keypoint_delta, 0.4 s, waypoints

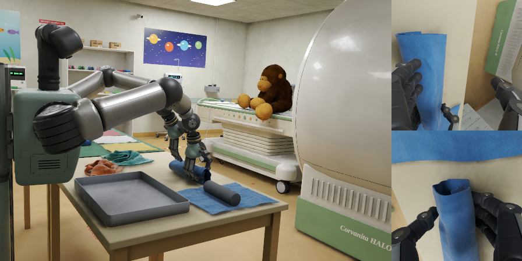R 38 395 1418, 21 97 14, -82 25 -51, 50, tips 0 -37 145, 23 26 146, 0 31 147, -23 30 147. L -19 315 1548, 49 82 31, 70 -58 43, 110, tips 0 65 145, 23 -62 147, 0 -63 147, -23 -64 147. Base. Camera 1233, 1 15 99, 100 -5 0

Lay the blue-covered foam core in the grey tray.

R501500500488503493511496507t500509499i500498500m500493499r500494499 L500519500478548485448503466t500500500i500500500m500500500r500501500 B500500500
